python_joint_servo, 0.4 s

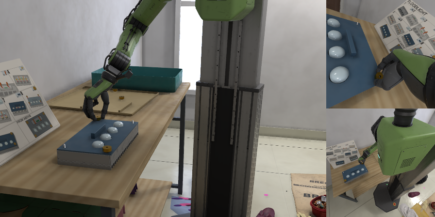R joints -40 46 115 -50 70, 284 -387 67, -1 1 -100, 85 -52 -1, 18, tips 18 29 124, 25 62 126, 6 63 124, -10 43 56. Torso joints 843. Base. Camera 1269 363 461, -86 -42 -28, -44 90 2
arm.servo_j([-0.702, 0.809, 2.012, -0.875, 1.223])
arm.gripper.move(0.018)
arm.move_thumb(0.018, 0.029, 0.124)
arm.move_index(0.025, 0.062, 0.126)
arm.move_middle(0.006, 0.063, 0.124)
arm.move_ring(-0.010, 0.043, 0.056)
torso.move(0.843)
base.move(0.000, 0.000, 0.000)

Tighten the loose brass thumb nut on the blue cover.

arm.servo_j([-0.700, 0.807, 2.013, -0.879, 1.223])
arm.gripper.move(0.029)
arm.move_thumb(0.018, 0.024, 0.124)
arm.move_index(0.024, 0.070, 0.126)
arm.move_middle(0.006, 0.070, 0.125)
arm.move_ring(-0.010, 0.042, 0.058)
